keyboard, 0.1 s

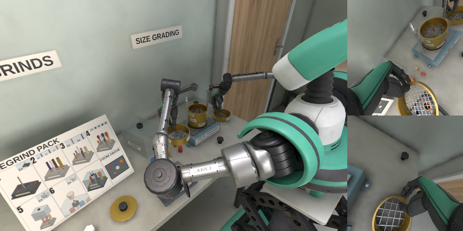R 253 670 1038, 10 96 -27, -36 29 89, 20, tips 15 29 124, 24 64 125, 6 64 125, -10 40 66, -22 39 60. L -29 514 673, 10 96 -27, 35 -29 -89, 0, tips 15 -39 124, 24 -52 126, 6 -53 125, -10 -43 56, -22 -42 51. Base. Camera 712, -3 56 83, 100 5 0

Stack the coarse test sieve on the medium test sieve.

R> d1 f5 x6 thumb 0 3 0 index 0 -2 0 middle 0 -2 0
